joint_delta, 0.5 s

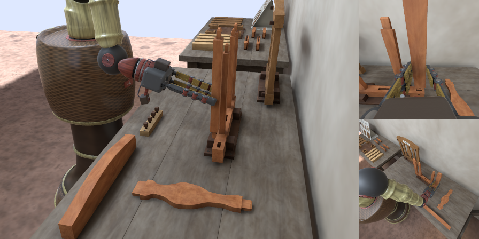R joints 45 38 25 100 -62 -63 13, 657 -319 206, 93 18 -32, 20 -98 4, 39. Torso joints 208. Base. Camera 894 -1063 553, -35 81 -47, 92 39 -2

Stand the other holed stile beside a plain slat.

R484524506482540500507491
